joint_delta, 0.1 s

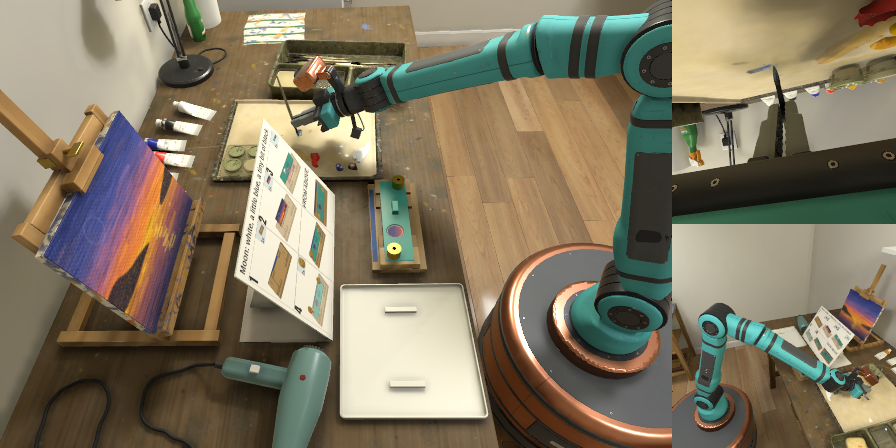R joints 44 15 105 92 20 -103, 747 -551 57, 83 -31 -47, 35 94 -1, 6. Base. Camera 811 361 763, -10 -62 -78, -98 21 -4

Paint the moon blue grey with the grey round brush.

R499500500497501505494 B500500500
